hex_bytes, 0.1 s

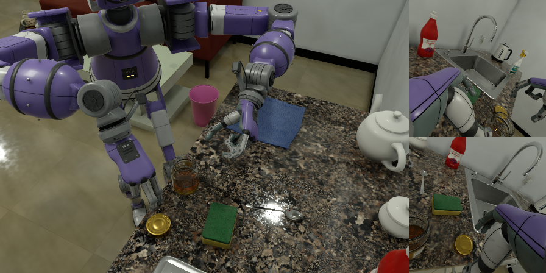R -134 587 419, 1 100 0, 57 -1 -82, 73, tips 15 3 125, 24 91 126, 6 90 125, -10 40 66. L 27 571 529, -77 51 -38, -44 1 90, 41, tips 15 -6 122, 16 -80 114, 6 -44 75, -10 -41 66. Camera 694, 0 71 70, 100 1 0

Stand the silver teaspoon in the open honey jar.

80178378C8008008003D580080080080080080080080080080080080081077A7B3780714865B608017DE7D9804830801800800800800800800
